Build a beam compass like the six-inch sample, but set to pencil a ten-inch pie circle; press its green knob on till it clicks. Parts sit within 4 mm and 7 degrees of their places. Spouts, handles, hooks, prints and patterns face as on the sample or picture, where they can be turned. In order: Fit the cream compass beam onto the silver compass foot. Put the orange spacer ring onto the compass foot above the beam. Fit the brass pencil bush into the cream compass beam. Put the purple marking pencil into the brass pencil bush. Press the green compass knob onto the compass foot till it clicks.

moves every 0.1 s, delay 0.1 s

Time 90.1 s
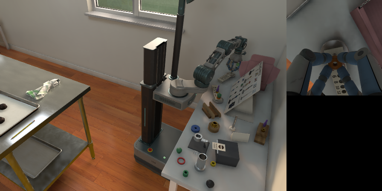C537 R706735663499600501469501405023t500480657i522500656m500522657r480500657e654660613

R500509500t500510495m501484492r519500490
R500511500
R500513499
R501511500
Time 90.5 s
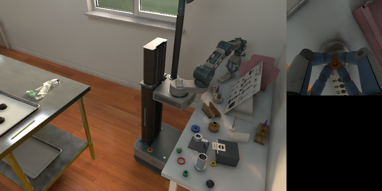C537 R705739663498600501469501405023t500480657i522500656m500522657r480500657e655662613

R500506500
R501503500
hold
hold
Rt500505498i491500496m500492496r510500495
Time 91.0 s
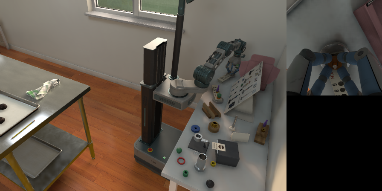C537 R705741663499600501469501405024t500480657i523500656m500523657r480500657e655662613

Rt500499500i501500500m500499500r499500500
Rt500498500i502500500m500502500r498500500
Rt500496500i504500500m500504500r496500500
Rt500493500i507500500m500507500r492500500
Rt500493500i505500500m500507500r492500499
Ri502500501m500502501r495500500
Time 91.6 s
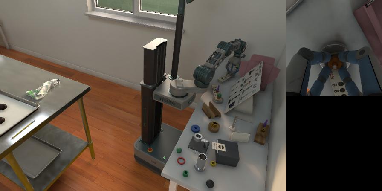C537 R706741663499600501469501405032t500476657i526500656m500527657r475500657e655662613

R499500500i500500501
R499496500m500499500
R500489500
R495482497500499499500i498500499m500497499r502500499
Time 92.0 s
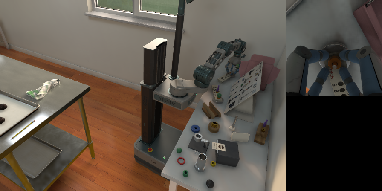C537 R706740663499600501469501405039t500471657i529500657m500529658r470500657e655662613

R487478492500498497500t500504499i492500497m500491497r508500497
R477474484501496495500t500501500i497500499m500498499r502500499e476476475
R469472477501494493500t500505498i492500497m500493497r508500497e466469466
R466471471501494491500t500500501i500500501m500500501r499500501
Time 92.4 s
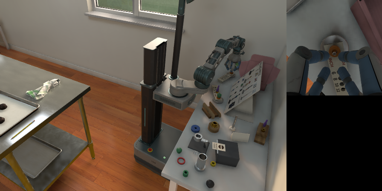C537 R701732660503600502472503404032t500473656i524500656m500524656r475500656e648655608

R465472469501494490500t500504499i494500498m500493498r506500498
R467473467502494489500t500499501i504500502m500504502r497500502
R469474464502494488500t500502499i497500499m500498499r503500499
R471475462501494488500t500498501i505500502m500506502r496500502
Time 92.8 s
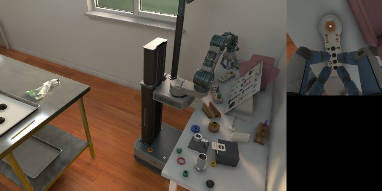C537 R685718645520598506483510402028t500475656i522500656m500522656r477500656e625637584

R472476460501495487500m500504502
R475478458501495487500
R477479456500496487500r498500501
R479481455498497489500
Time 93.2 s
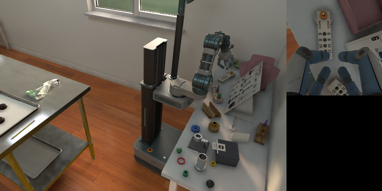C537 R674708628539591511494515401033t500474657i526500657m500526657r474500657e608630561

R481483454496497492500
R484485452495498495500
R486486451494498498500
R487488451493498500500
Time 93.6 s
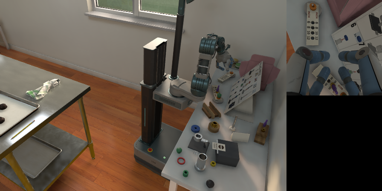C537 R666700607549587509499510401034t500474657i526500657m500526658r474500657e597629542

R488490451493499501500
R489492450493499500500e477503472
R490493449493499500500
R491494448493499501500
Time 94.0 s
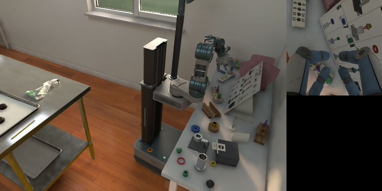C537 R661696589550587503502502400034t500474657i526500657m500526658r474500657e590630532

R493496448494498500500
R494499448495498500500
R494499447495499499500
R495501448495499499500
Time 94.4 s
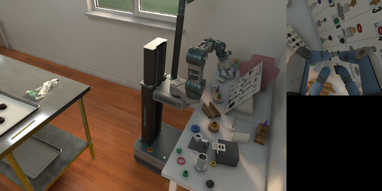C537 R657695566550586497505494400034t500474657i526500657m500526658r474500657e576633521

R497502448495499499500
R499504447496498499500
R500505447496498498500
R502507448496498497500
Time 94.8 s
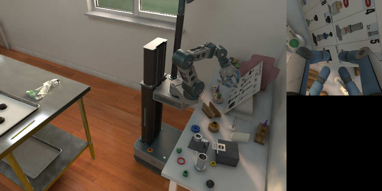C537 R656696540552585492507486401034t500474657i526500657m500526658r474500657e552638528

R504508448496498497500
R507510448496498498500
R510512449496498498500
R514514450496498499500
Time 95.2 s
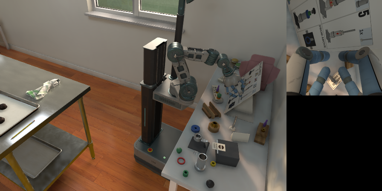C537 R657699521554583489510481402034t500474657i526500657m500526658r474500657e551634541

R517516452495499499500
R521518454495499500500
R524520456495498501500
R528521459496498505500
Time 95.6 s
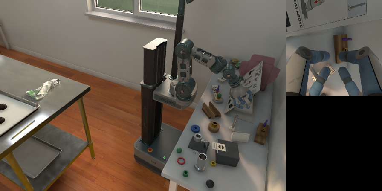C537 R665707498555582485513474404034t500474657i526500657m500526658r474500657e571629537

R531522462499498510500
R533522466501497513500
R533523470503497514500
R528519477503498513500
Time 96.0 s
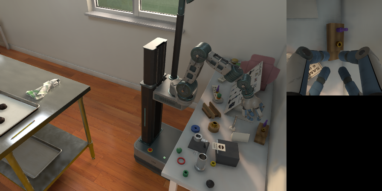C537 R677716481542590487521477405034t500474657i526500657m500526658r474500657e596632524

R520513485502499509500
R512507493501499505500
R505503497
hold
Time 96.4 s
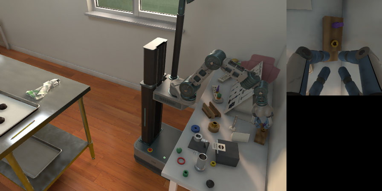C537 R684722476531595492526483405034t500474657i526500657m500526658r474500657e607637519

hold
hold
R503503502500501502500
R507507505501501505500
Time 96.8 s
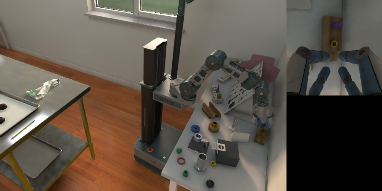C537 R684722476531595491526483405034t500474657i526500657m500526658r474500657e607637519

R513514508501500510500
R517519509502500513500
R518522509502501514500
R515523508502501512500
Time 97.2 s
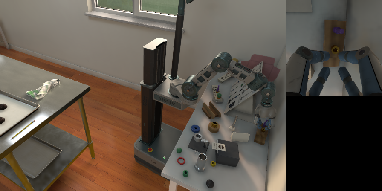C537 R689728479516598494527490404034t500474657i526500657m500526658r474500657e622643518

R509520505502500509500
R503516501502500505500
R500509499501500502500
hold
